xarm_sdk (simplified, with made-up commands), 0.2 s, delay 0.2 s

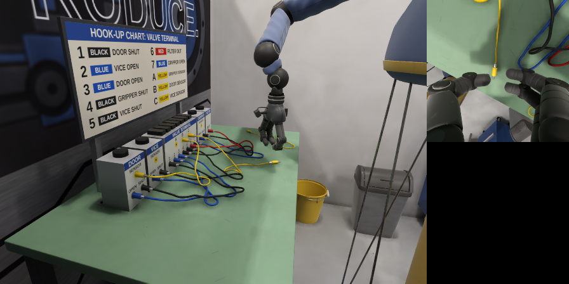R 409 -365 922, 0 -1 -100, 21 -98 1, 27, tips 0 -25 159, 15 24 160, -15 24 160. Base. Camera 673 595 1287, -3 -94 -33, -100 3 0
arm.set_servo_cartesian([409.3, -365.1, 922.4, 179.4, 0.0, 12.4])
arm.set_gripper_position(149)
arm.move_thumb(0.0, -25.1, 158.8)
arm.move_index(15.2, 23.9, 159.9)
arm.move_middle(-15.2, 24.2, 159.7)
base.move(0.0, 0.0, 0.0)

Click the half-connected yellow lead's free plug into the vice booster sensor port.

arm.set_servo_cartesian([401.1, -363.7, 890.9, 179.5, -0.1, 16.4])
arm.set_gripper_position(146)
arm.move_thumb(0.0, -24.7, 158.9)
arm.move_index(15.2, 23.8, 160.0)
arm.move_middle(-15.2, 24.1, 159.8)
